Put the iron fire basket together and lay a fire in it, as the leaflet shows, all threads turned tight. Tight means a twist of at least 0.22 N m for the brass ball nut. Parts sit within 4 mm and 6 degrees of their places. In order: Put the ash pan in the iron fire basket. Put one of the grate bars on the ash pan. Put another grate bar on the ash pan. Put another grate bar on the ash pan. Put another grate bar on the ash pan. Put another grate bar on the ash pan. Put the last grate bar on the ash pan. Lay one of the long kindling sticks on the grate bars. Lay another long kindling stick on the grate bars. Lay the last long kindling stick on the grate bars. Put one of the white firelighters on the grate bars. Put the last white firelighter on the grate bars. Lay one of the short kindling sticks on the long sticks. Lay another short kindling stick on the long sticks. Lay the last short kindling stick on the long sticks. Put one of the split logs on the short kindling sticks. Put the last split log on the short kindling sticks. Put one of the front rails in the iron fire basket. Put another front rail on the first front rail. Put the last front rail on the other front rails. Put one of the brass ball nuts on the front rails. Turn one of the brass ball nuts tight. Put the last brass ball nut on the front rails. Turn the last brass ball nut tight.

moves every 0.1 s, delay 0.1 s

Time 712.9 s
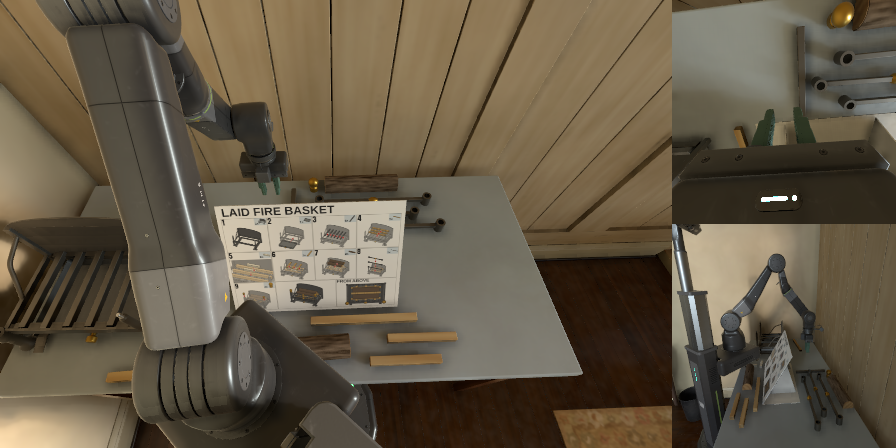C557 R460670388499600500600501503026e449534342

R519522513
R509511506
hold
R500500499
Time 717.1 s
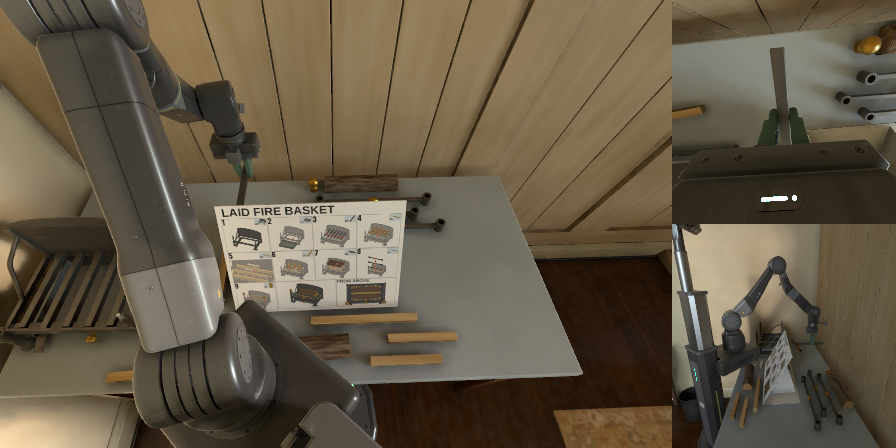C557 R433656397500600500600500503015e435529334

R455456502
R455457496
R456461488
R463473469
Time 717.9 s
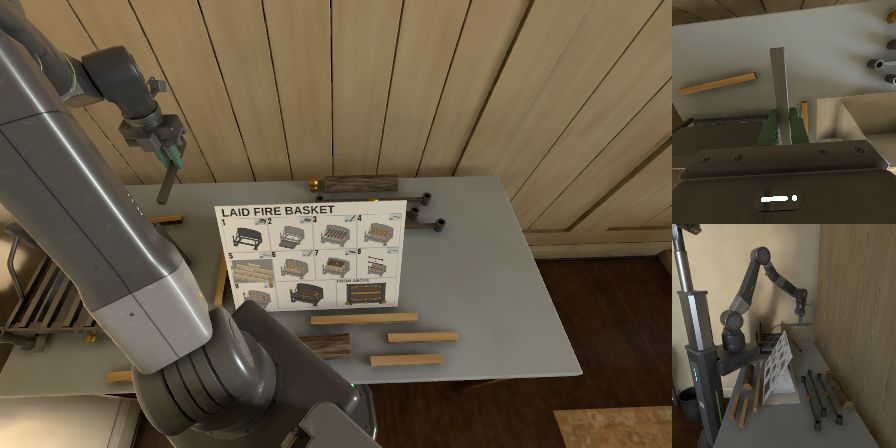C557 R402635374500600501600500502015e426515308

R481499439
R481499439
R480499439499500501500
R480499439
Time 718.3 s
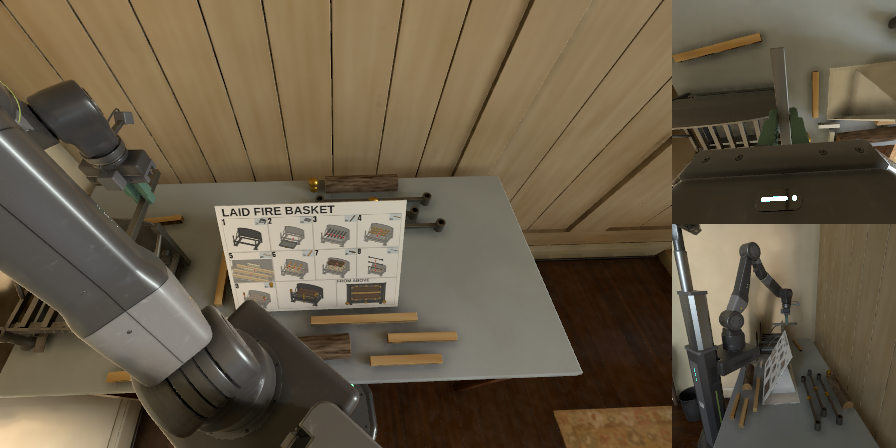C557 R393635348500600500600500502015e427509293

R481500440
R481508443
R483519448
R489535466
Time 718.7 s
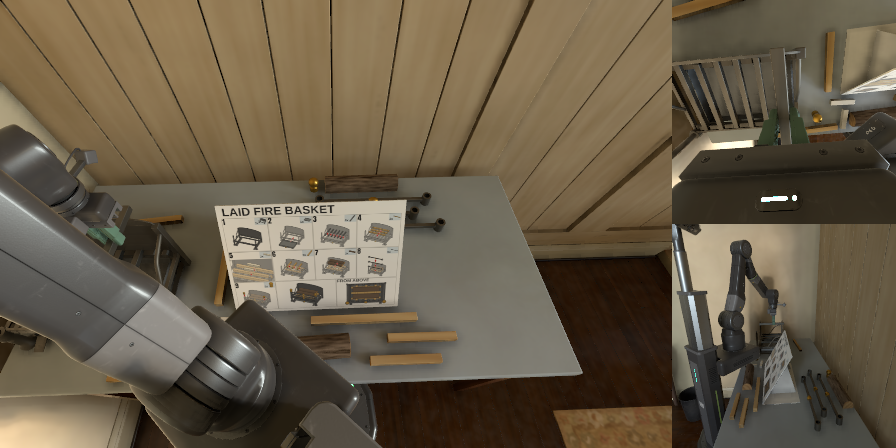C557 R385639324500600500600500502015e425507283

R495547484
R498544496
R500530499
R501514500
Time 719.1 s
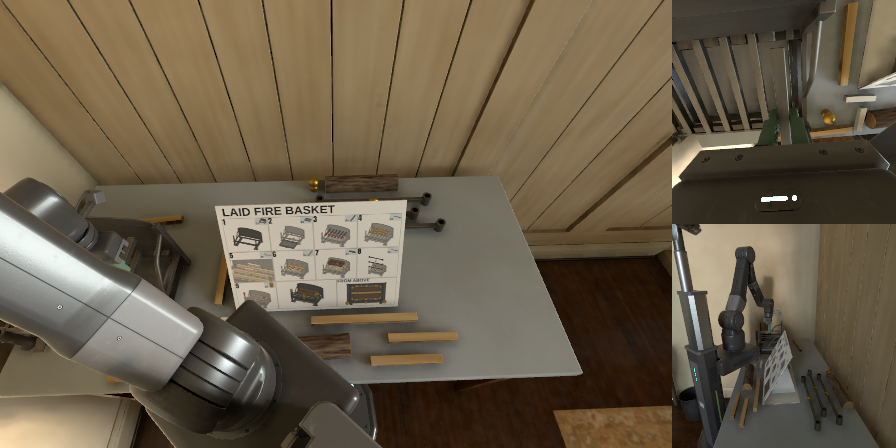C557 R384656319500600500600500502015e410514288

R502503500
hold
hold
R501509504
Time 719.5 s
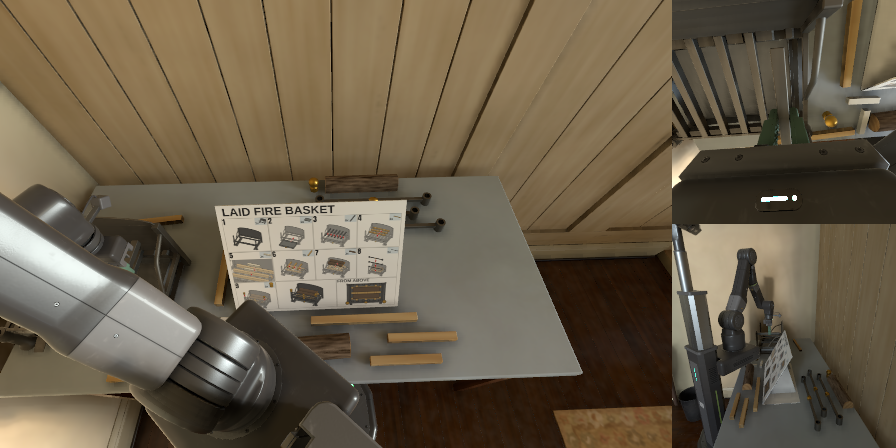C557 R384658320500600500600500502015e409515289

R501521509
R501531514
R501535515500501500500
R501533511
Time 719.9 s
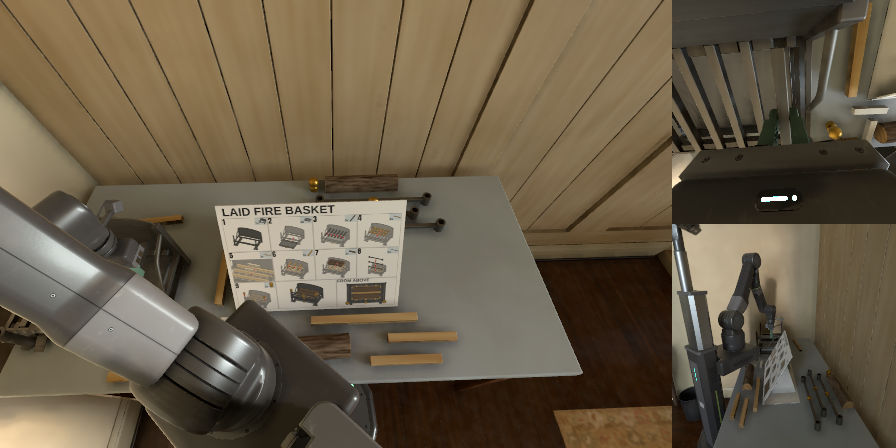C557 R384670325500600500600500501015e398524298

R501528505
R501520501
R501513500
R501506500
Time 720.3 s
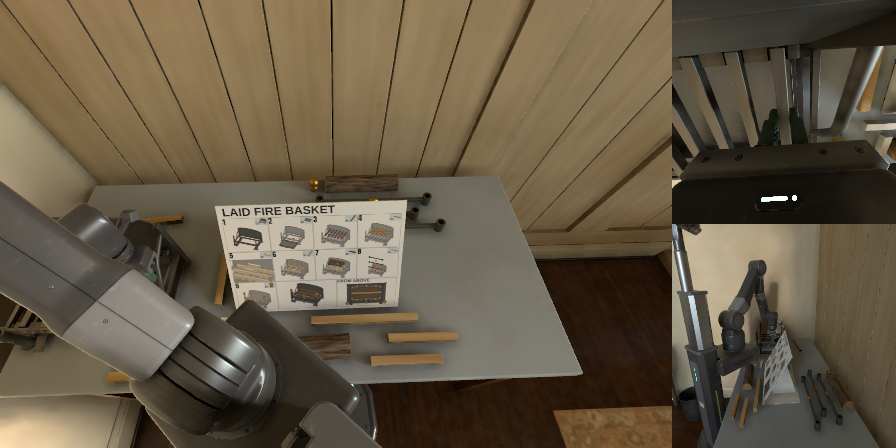C557 R384680327500600500600500501015e391532304

hold
hold
R501498499
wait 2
R501499500500500500511
hold
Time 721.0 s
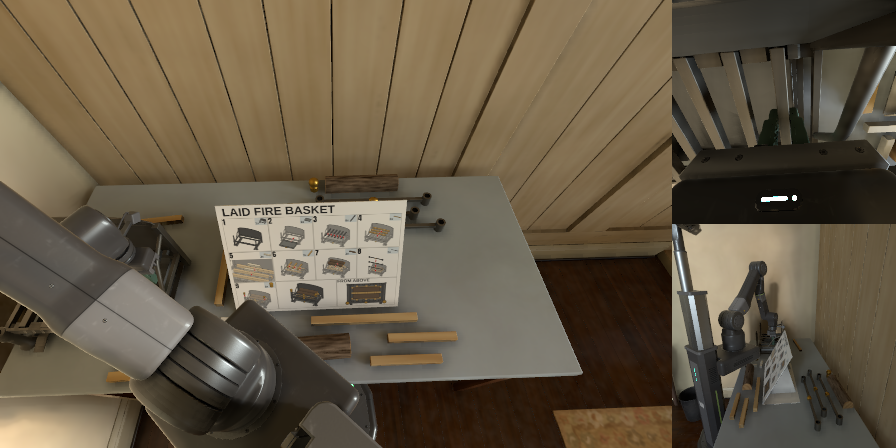C557 R384681327500600500600500501015e390533304

R501499499
hold
hold
hold
hold
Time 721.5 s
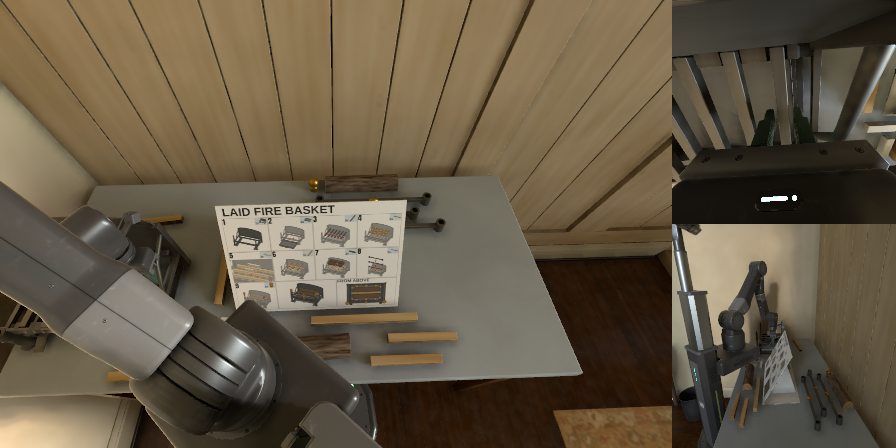C557 R384681327500600500600500501026e390532304

hold
R501487500
R500472500
R501458501500498500500
R500450504500495500500
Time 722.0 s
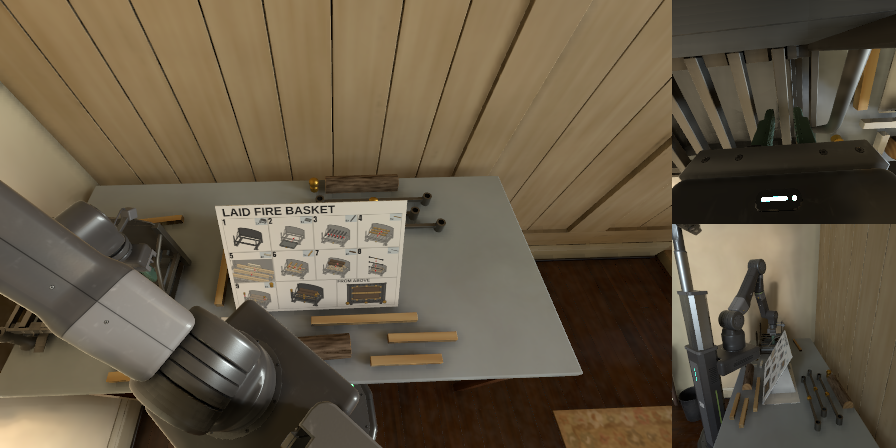C557 R384673327500600500600500501026e399524299

R499444509500490500500
R498443514500484499500
R494445522500477499500
R488449530500471500510
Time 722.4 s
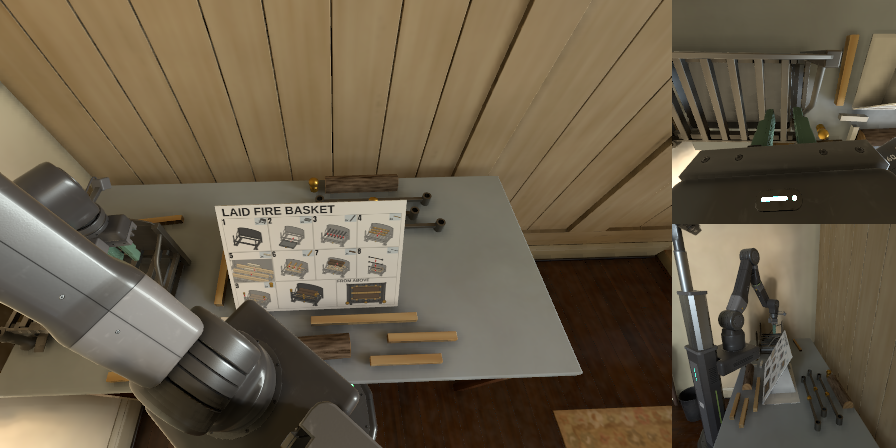C557 R383649332500600500598500520026e416512292

R478460539500467500500
R469474546500466500500
R462491549500467500500
R460504549500468500500
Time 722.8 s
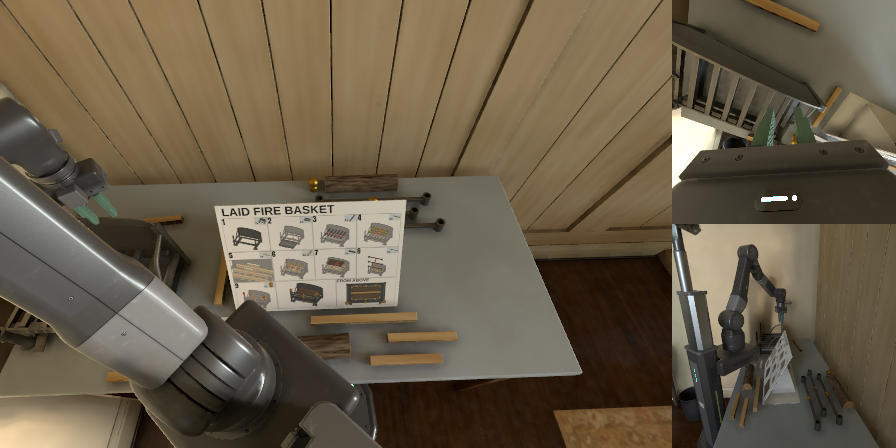C557 R372634349500600500578500563033e414515298

R462519546500467500500
R467531542500465500500
R473543535501466500500
R477550530501467501500
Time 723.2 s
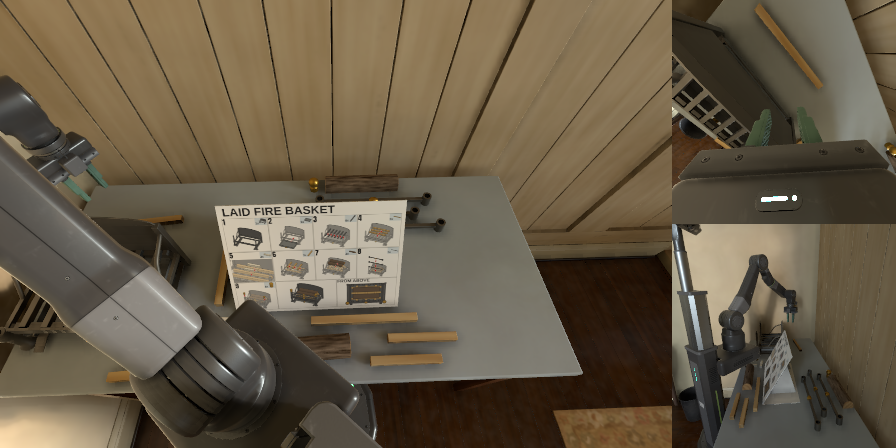C557 R357644368501600499538501593036e399530312

R482554525500469501500
R486552520500473501500
R490541514501479501500
R494528508501486501500
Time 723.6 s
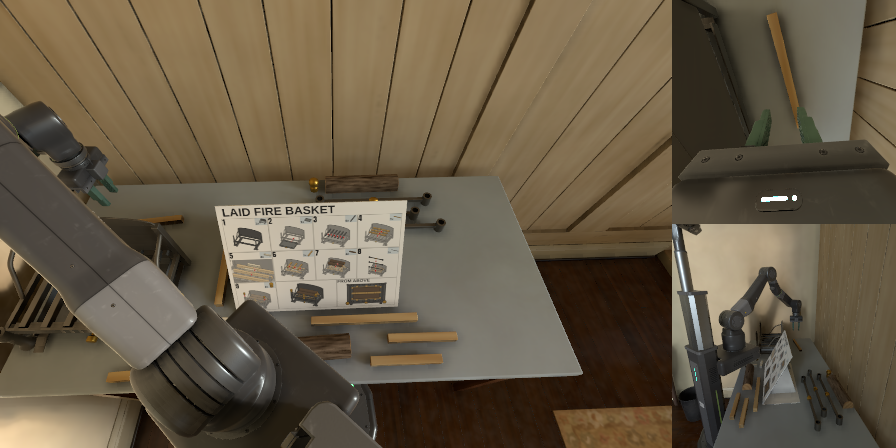C557 R350666378500600499496501600036e389547323

R498514504501493500500
hold
hold
hold
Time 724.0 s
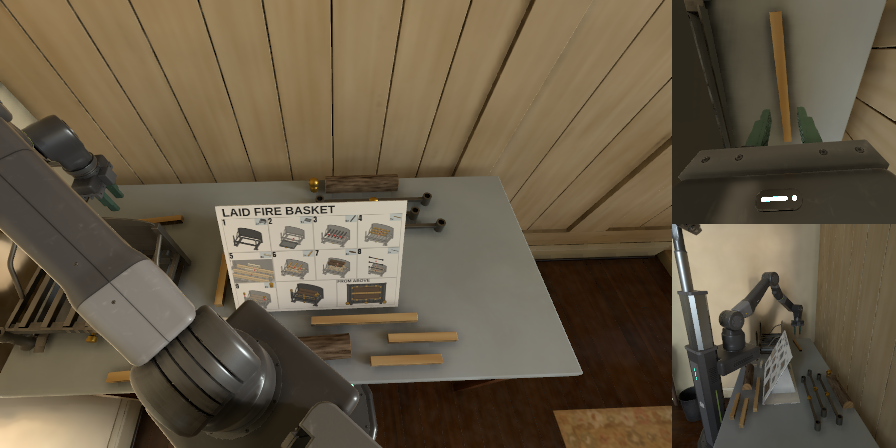C557 R348671380500600500486500599036e388550324

R501512499
R502526499
R503538499
R503542500
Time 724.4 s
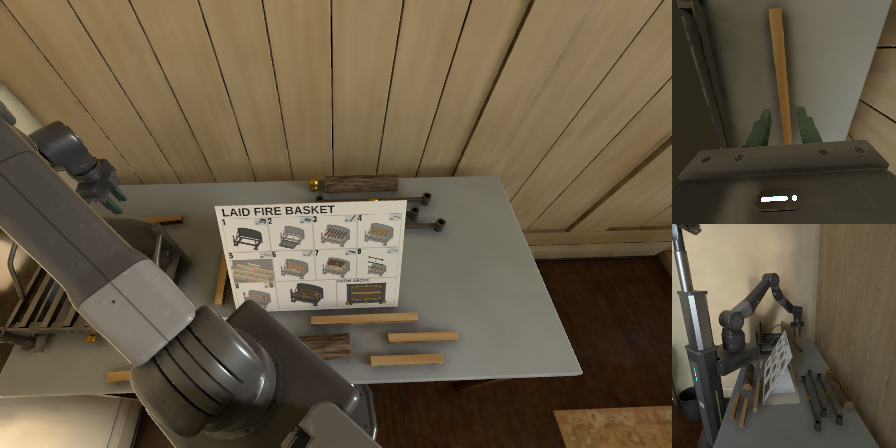C557 R349679380500600500487500599036e385556327

R503539499
R502532499
R501524499
R501519499
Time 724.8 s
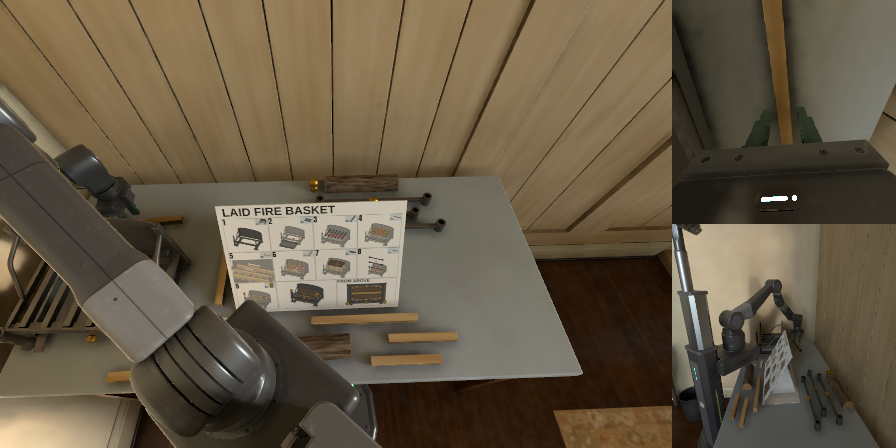C557 R349695380501600500487500599036e381566330

R500511499
hold
hold
R501498500500499501476
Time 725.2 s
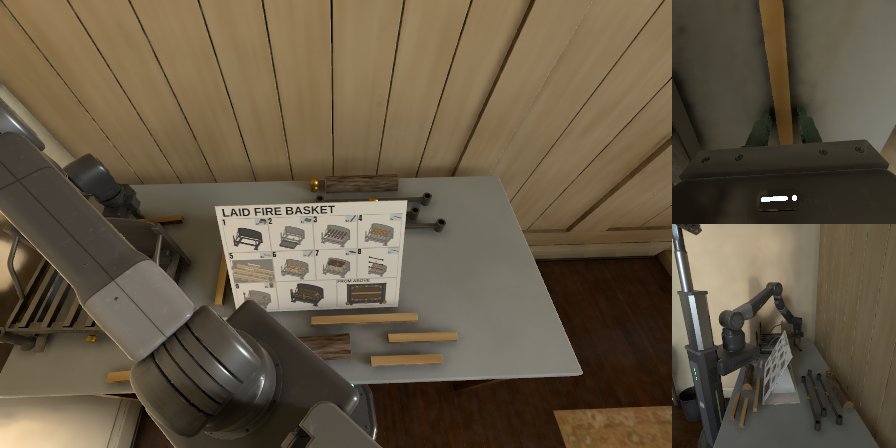C557 R349699380500600500487500599036e381568331

hold
R501499500500500500500
hold
hold
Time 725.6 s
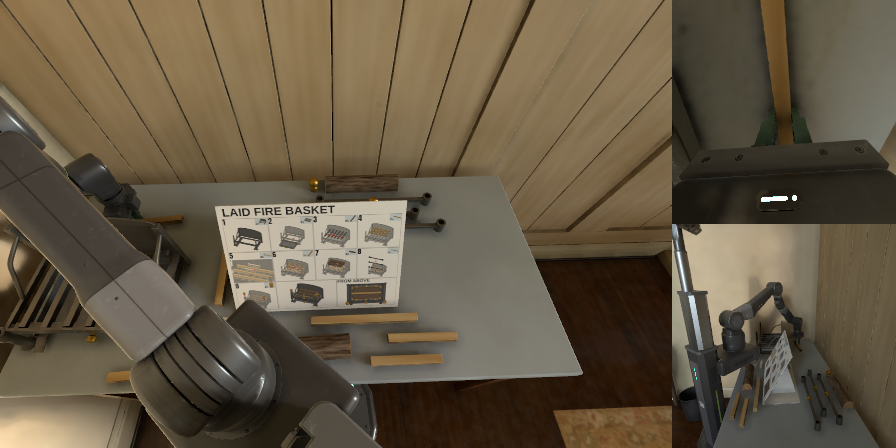C557 R349699380500600500486500599019e381568331

hold
R500487499500500500492
R500473499
R500460499
R501453499
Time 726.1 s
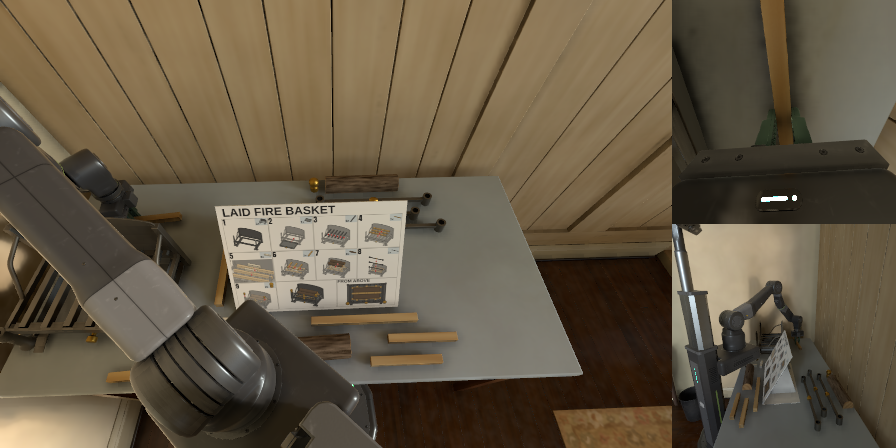C557 R349692380500600500486500599019e383561329

R501449499
R501449497
R501449490501501500500
R502447483502501500500
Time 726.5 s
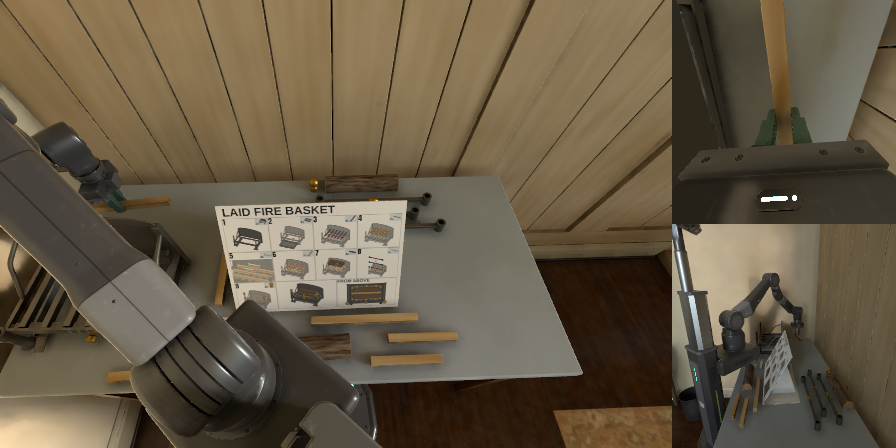C557 R349670379499600500486500599019e390546322

R502447474503502500500
R503449468504502500500
R504450465505502500500
R504450464505502500500
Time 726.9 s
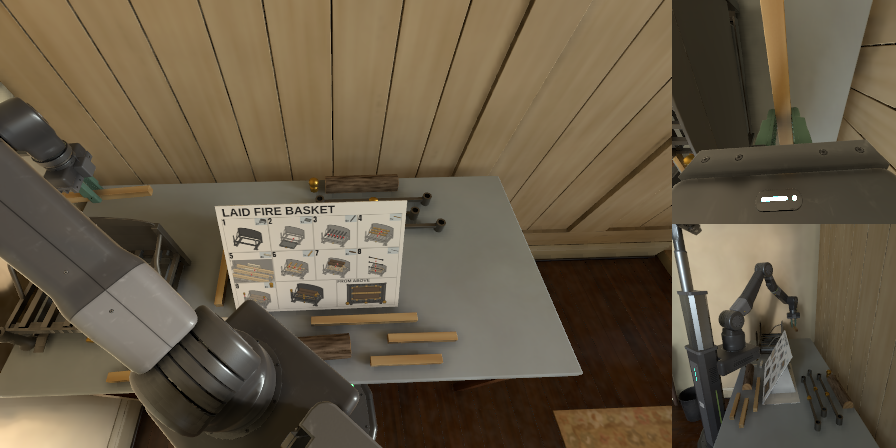C557 R350648368499600506489494599019e398529308

R503450464504502500500
R503453463504502500500
R504466461505503501500
R505486459506503501500
